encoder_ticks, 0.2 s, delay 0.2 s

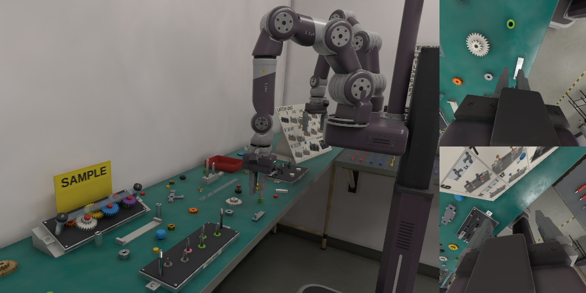R joints 30 14 28 126 0 13 8, 289 -318 178, 0 0 -100, -60 -80 0, 94. L joints 39 30 39 113 -18 -2 -110, 268 358 75, 1 -1 -100, -100 -3 -1, 19. Torso joints 783. Base. Camera -110 1222 450, 50 -83 -24, -85 -52 4
2384,2205,2361,3478,2046,2199,2135,94,2497,2386,2488,3334,1844,2030,796,19,783,0,0,2048

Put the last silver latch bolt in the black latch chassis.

2383,2205,2361,3478,2042,2198,2139,94,2568,2353,2612,3221,1798,2054,777,19,783,0,0,2048
